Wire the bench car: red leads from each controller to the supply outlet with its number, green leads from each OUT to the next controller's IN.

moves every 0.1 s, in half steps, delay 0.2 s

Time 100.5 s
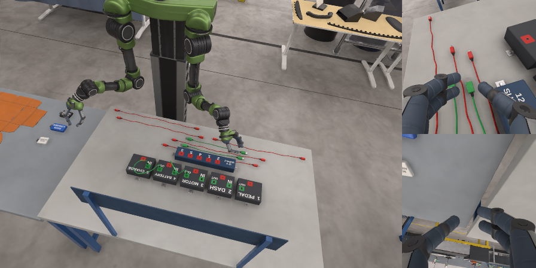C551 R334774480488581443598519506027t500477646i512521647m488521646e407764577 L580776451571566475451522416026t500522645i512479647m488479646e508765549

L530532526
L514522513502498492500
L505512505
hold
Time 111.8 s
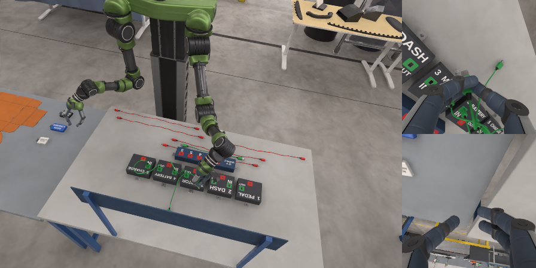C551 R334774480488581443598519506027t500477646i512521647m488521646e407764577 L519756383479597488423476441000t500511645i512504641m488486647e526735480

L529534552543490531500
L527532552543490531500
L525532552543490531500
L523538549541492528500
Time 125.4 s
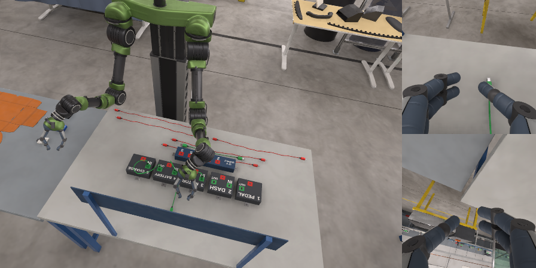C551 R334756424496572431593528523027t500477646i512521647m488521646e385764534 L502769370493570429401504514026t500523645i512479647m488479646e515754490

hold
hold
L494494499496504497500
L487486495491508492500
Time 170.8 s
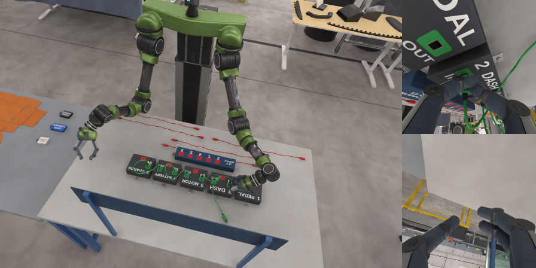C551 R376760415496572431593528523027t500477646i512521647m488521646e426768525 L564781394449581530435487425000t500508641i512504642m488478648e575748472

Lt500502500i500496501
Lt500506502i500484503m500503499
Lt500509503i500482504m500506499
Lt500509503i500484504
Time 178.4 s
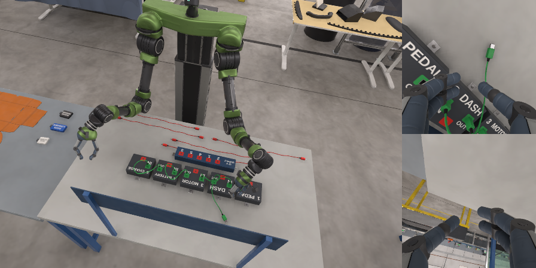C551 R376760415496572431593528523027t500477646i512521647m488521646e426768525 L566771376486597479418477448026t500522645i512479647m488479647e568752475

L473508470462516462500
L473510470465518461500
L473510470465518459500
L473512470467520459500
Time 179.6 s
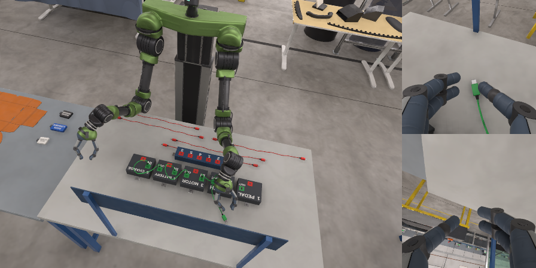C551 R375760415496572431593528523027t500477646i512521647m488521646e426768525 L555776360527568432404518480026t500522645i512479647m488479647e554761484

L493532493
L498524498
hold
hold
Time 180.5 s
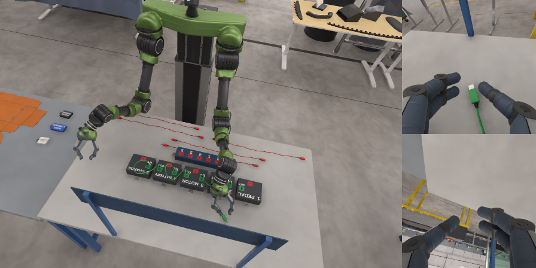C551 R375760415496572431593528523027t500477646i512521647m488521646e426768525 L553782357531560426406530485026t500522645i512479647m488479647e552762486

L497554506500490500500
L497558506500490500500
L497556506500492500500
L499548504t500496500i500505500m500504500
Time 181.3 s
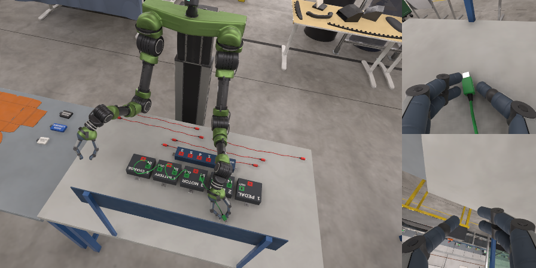C551 R375760415496572431593528523027t500477646i512521647m488521646e426768525 L553795358535560428407530479020t500519645i512483647m488482647e551764488

Lt500496500i500506500m500505500
Lt500496501i500506500m500505500
Lt500501500i500506499m500500499
Li500506500m500500499
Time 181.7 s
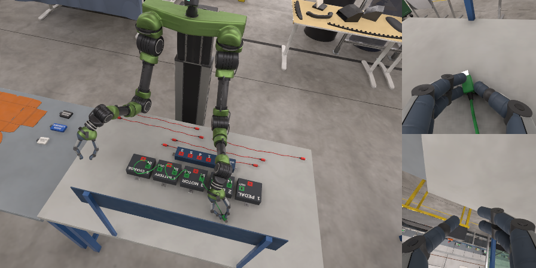C551 R375760415496572431593528523027t500477646i512521647m488521646e426768525 L553796358535560428407530479012t500516645i512488647m488486647e551764488

Lt500494498i500503499m500506498
Lt500484493i500510495m500515495
L500500502t500475488i500516491m500522491
Lm500523490
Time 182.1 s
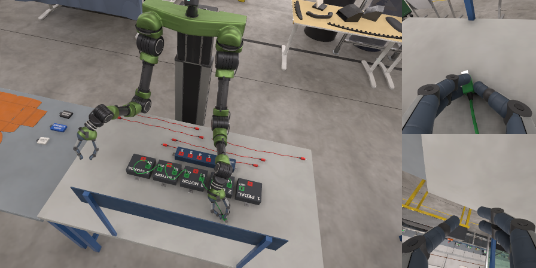C551 R375760415496572431593528523027t500477646i512521647m488521646e426768525 L553796358535560428407530479007t500514645i512494646m488486647e551764488

Lt500482491i500507496m500523490
Lt500486494m500523490
Lt500491496i500499500m500519492
L502486502t500489495i500502499m500521491
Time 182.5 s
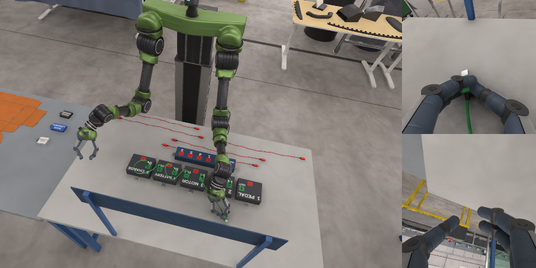C551 R375760415496572431593528523027t500477646i512521647m488521646e426768525 L553796358536560428407530479000t500509643i512502642m488484648e551764488

L502470502500500502500t500484492i500506497m500524489
L505444505500496508500t500487495i500503499m500522491
L510422510503492515500i500503499
L519422518510488524500t500488495
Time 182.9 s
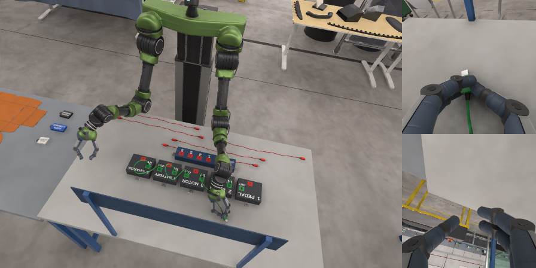C551 R375760415496572431593528523027t500477646i512521647m488521646e426768525 L553794358535560428407530479000t500510644i512502642m488484648e551764488

L528432524514484533500m500522490
L534448527517482540500
L537458530518480542500
L537464530520480543500
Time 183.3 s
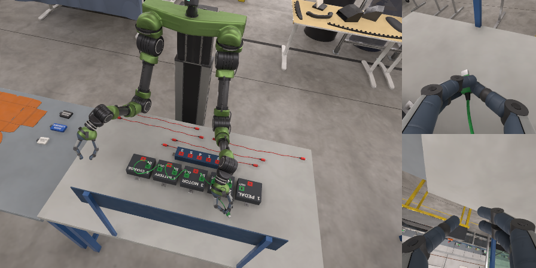C551 R375760415496572431593528523027t500477646i512521647m488521646e426768525 L555784360532566432405521475000t500510644i512502642m488484648e552763486

L539468530522480543500
L539470530522480543500
L539470528525482541500
L541472528527482542500
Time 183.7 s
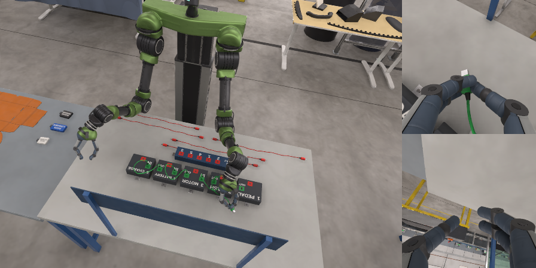C551 R376760415496572431593528523027t500477646i512521647m488521646e426768525 L561778365521580444406500465000t500510644i512502642m488484648e557761484

L539474528529484540500
L541476528531484541500
L539478530531484539500
L539480530534486537500
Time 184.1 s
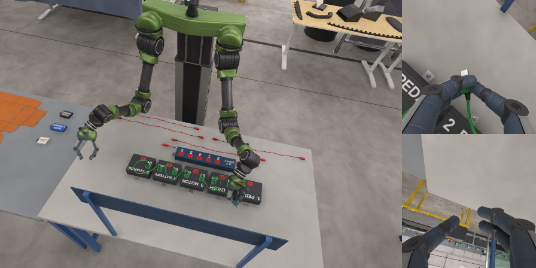C551 R376760415496572431593528523027t500477646i512521647m488521646e426768525 L567775369507590457412486456000t500510644i512502642m488484648e562758481

L537482532536486535500
L537484532536488535500
L535484531538488536500
L532486533538490534500
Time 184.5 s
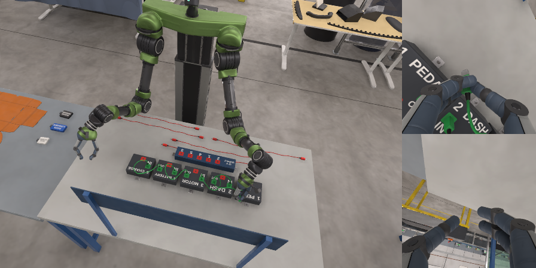C551 R376760415496572431593528523027t500477646i512521647m488521646e426768525 L572773373493596472418478447000t500510644i512502642m488484648e568754476

L532488535538490534500t500489495m500523489
L530488536539490532500
L528488536541490532500
L523486537541492532500
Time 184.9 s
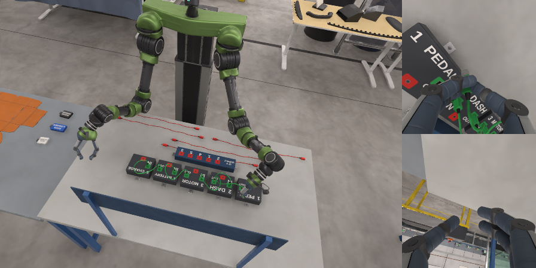C551 R376760415496572431593528523027t500477646i512521647m488521646e426768525 L577771379474596492427475436000t500510644i512502642m488485648e575748472

L521486537541494532500
L521492537541494532500
L519500536539494530500
L514520531534496525500
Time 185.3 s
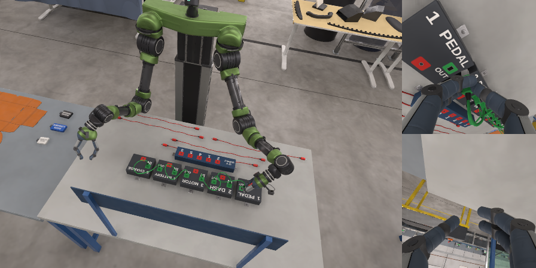C551 R376760415496572431593528523027t500477646i512521647m488521646e426768525 L580769385458590511434478428000t500510644i512502642m488485648e581742469

L509540526527496519500
L505548517
L502544511
L501528506504500503500
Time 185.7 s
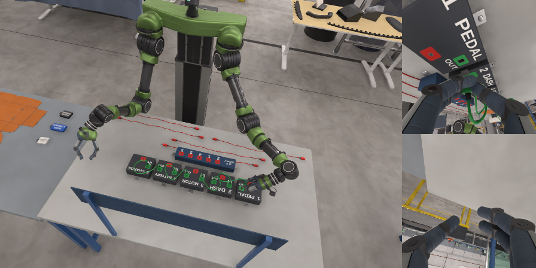C551 R376760415496572431593528523027t500477646i512521647m488521646e426768525 L583772389446580525438482423000t500511644i512502642m488485648e585736467

hold
hold
hold
hold
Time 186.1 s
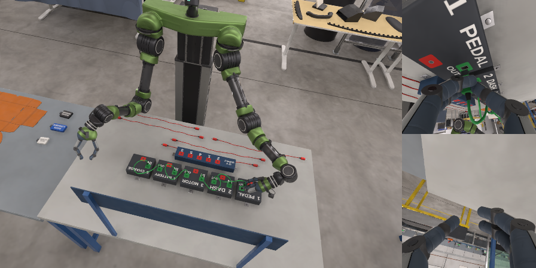C551 R376760415496572431593528523027t500477646i512521647m488521646e426768525 L583777390444579527439483423000t500511644i512502642m488485648e586735466

L497502506496496499500
L494504509496490499500
L492506511494488499500
L492506511494488499500
L494508509
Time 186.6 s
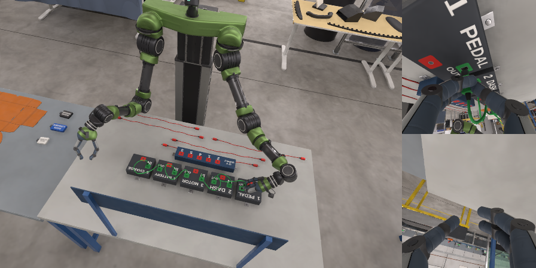C551 R376760415496572431593528523027t500477646i512521647m488521646e426768525 L583778390444579525440483422000t500511644i512502642m488485648e586737468

L497510506
L498512502t500489496m500524489
L498512502
hold
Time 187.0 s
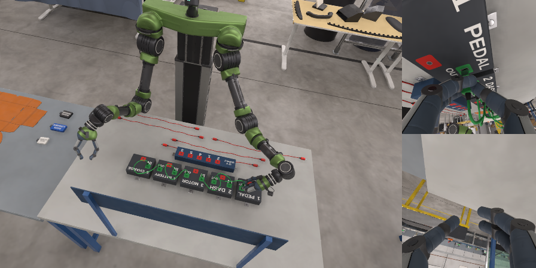C551 R376760415496572431593528523027t500477646i512521647m488521646e426768525 L582779391443580521444481419000t500511644i512502642m488485648e585742471

L499506504t500486494i500504498m500524488
Lt500482491i500506496m500527486
Lt500478489i500509495m500529484
Lt500475486i500511493m500532482
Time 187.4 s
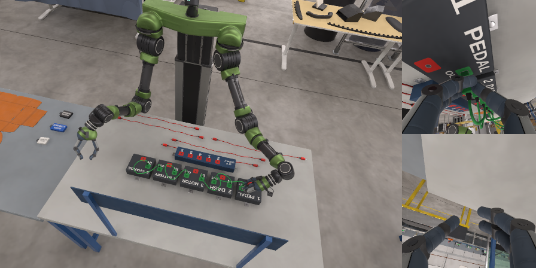C551 R376760415496572431593528523027t500477646i512521647m488521646e426768525 L582780391443580520444481419000t500511645i512503642m488486647e585742471

Lt500472484i500513492m500535480
Lt500469481i500514490m500537477
L497506504502500500500t500470481
L495510503
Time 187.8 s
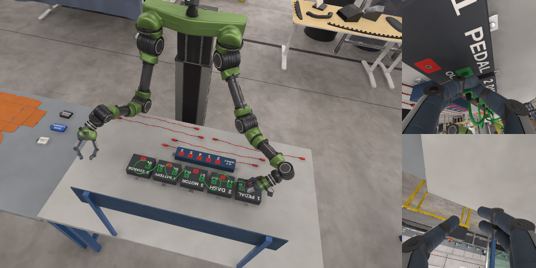C551 R376760415496572431593528523027t500477646i512521647m488521646e426768525 L582781391443580520444481419000t500510644i512506641m488486647e585742471

L495514503i500513491m500538476
L495518503
L495522503
L495520503
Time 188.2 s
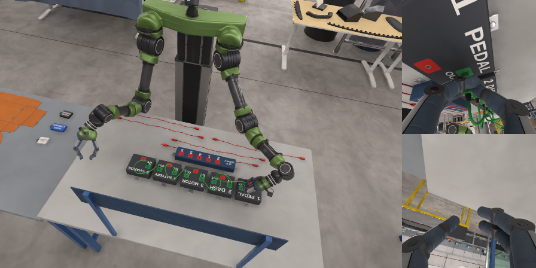C551 R376760415496572431593528523027t500477646i512521647m488521646e426768525 L582781391443579521444481419000t500510644i512506640m488486647e585741471

L495518503
hold
hold
Lt500467477m500534482
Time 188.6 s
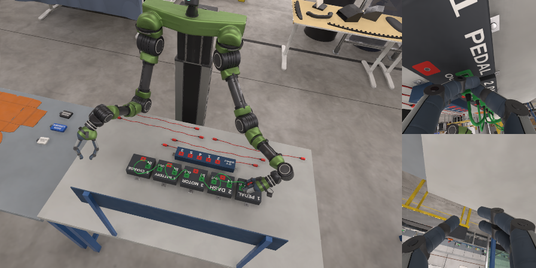C551 R376759415496572431593528523027t500477646i512521647m488521646e426768525 L582782391443579521444481419000t500510643i512507640m488486647e585741471

L497516504
hold
L497514504500498498500t500475485i500510494m500527488
L497506504t500491496i500503498m500510497
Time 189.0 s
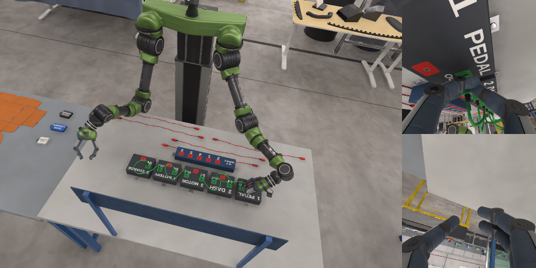C551 R375760415496572431593528523027t500477646i512521647m488521646e426768525 L582782391443579521444481419000t500509643i512507640m488485647e585741470

L497498504t500501500i500499500m500500501
L497496504t500502500i500498500m500499500
L497494504500500500500t500503500i500497500m500498500
L497488504t500500499
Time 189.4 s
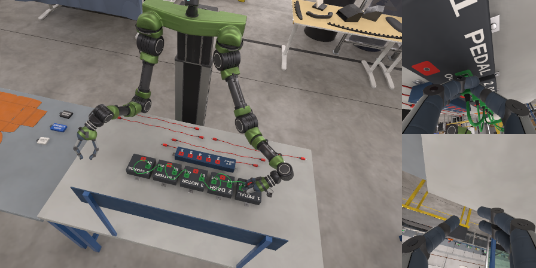C551 R376760415496572431593528523027t500477646i512521647m488521646e426768525 L582782391443580521445482419000t500510643i512505640m488483647e585742471

L497482506t500499500
L497478506t500499500
L497476507m500500499
hold
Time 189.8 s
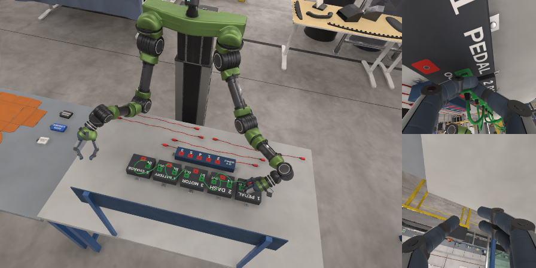C551 R376760415496572431593528523027t500477646i512521647m488521646e426768525 L581781391443579521445482419002t500512643i512504640m488481647e584742471

Li500498501
L497494504t500503501i500487504m500503500
Lt500504502i500484505
Lt500504502i500485505
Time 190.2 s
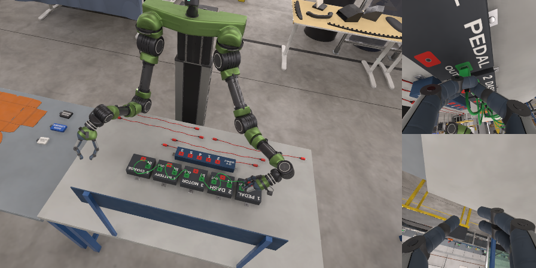C551 R376760415496572431593528523027t500477646i512521647m488521646e426768525 L581779391443580521445482419002t500511643i512503640m488481647e584743472

Li500488504
hold
Lt500501500i500498501
Lt500496501i500503501m500505500
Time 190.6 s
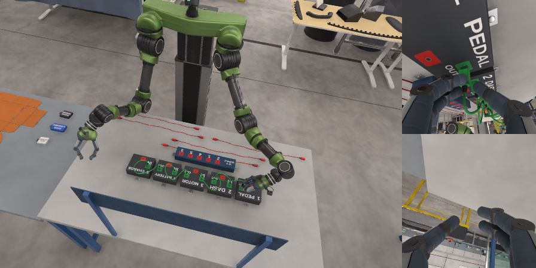C551 R376760415496572431593528523027t500477646i512521647m488521646e426768525 L581778391443579521445482419012t500515645i512488645m488484647e584743472

hold
Lt500496500i500504500m500506500
Lt500494500i500505500m500500499
Lt500494500i500505500
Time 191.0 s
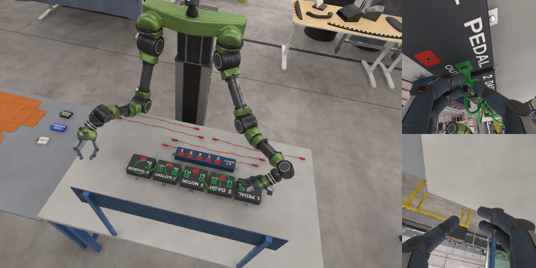C551 R376760415496572431593528523027t500477646i512521647m488521646e426768525 L581778391443579521445482419011t500514646i512486647m488485647e584743472

Lt500497500i500505500
Lt500501499i500507499
Lt500495498i500504498m500502500
Lt500492497i500506497m500504499
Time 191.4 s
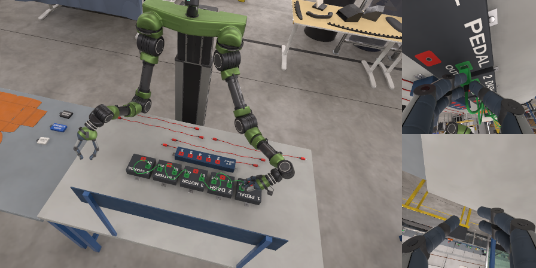C551 R376760415496572431593528523027t500477646i512521647m488521646e426768525 L581778391443580521445482419004t500509646i512489648m488486646e584743471

hold
Lm500505498
Lt500493497i500505498m500506498
L497500504t500492497m500507497
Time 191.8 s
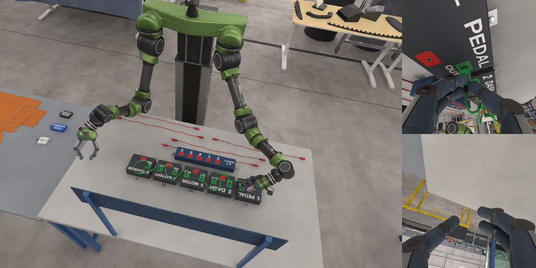C551 R376760415496572431593528523027t500477646i512521647m488521646e426768525 L581778391443580521444482419001t500507645i512492646m488486647e584743471

L497502504t500492496i500506498m500508497
L497506504
L497508504t500490495m500510496
L497510504i500507497
hold
Lt500488494i500507497m500512495
hold
Lt500487494i500508497m500513494
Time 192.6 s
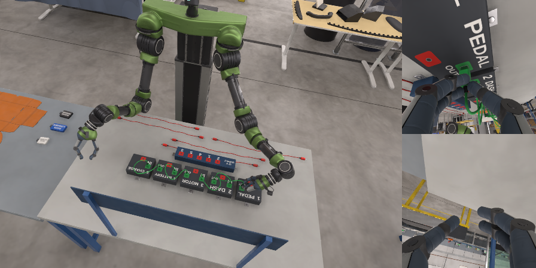C551 R376760415496572431593528523027t500477646i512521647m488521646e426768525 L581778391443580521445482419000t500506645i512493646m488486646e584742471

hold
hold
L497514504
L497520504m500514494
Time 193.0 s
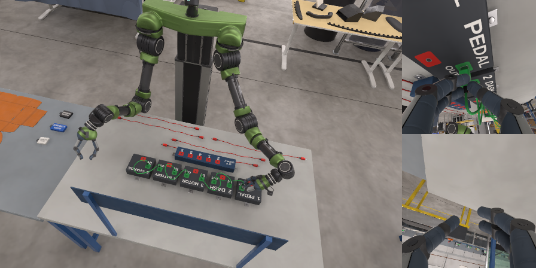C551 R376760415496572431593528523027t500477646i512521647m488521646e426768525 L581778391443580521444482419000t500506645i512493646m488486646e584742471

L497524504
L497528506
L495530505t500486493i500509496m500512495
L495532505
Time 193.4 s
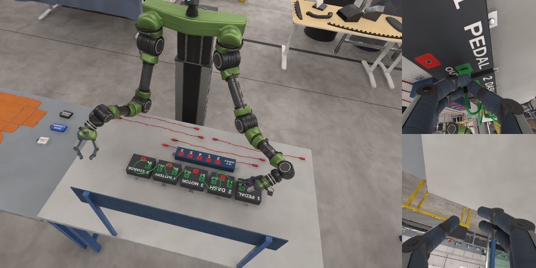C551 R376759415496572431593528523027t500477646i512521647m488521646e426768525 L581779391443580521444481419000t500506645i512494645m488486646e584742471

L495528505
hold
hold
hold
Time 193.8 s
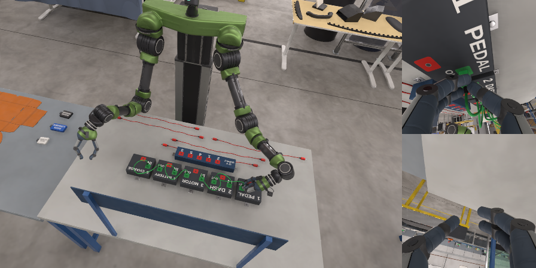C551 R376759415496572431593528523027t500477646i512521647m488521646e426768525 L582780391443580521445481419000t500506644i512495645m488486646e585741471

Rt500502500i500499500m500498500 L497526506
Rt500504499i500497499 L501526504
Rt500502500i500499500
Rt500505499i500496499m500497500 L501522504t500489496i500506498m500509498
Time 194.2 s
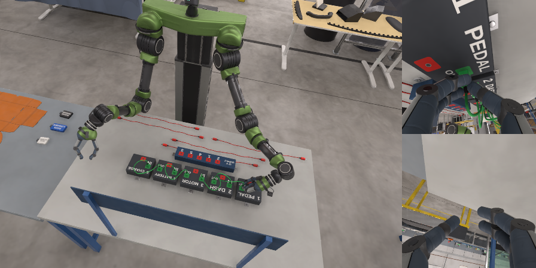C551 R375760415496572431593528523025t500478646i512521647m488521646e426768525 L582780391443579521445482419000t500506644i512495645m488486646e585741471

Rt500499500i500500501m500500501 L499510504t500496498i500502499m500503499
R506496499 L499498504t500501500i500499500m500499500
R519488498499498504500i500501500m500501500 L505492507498500500500t500502500i500497500m500498500
R537474497498494508500 L514486513t500503500i500496500m500496500
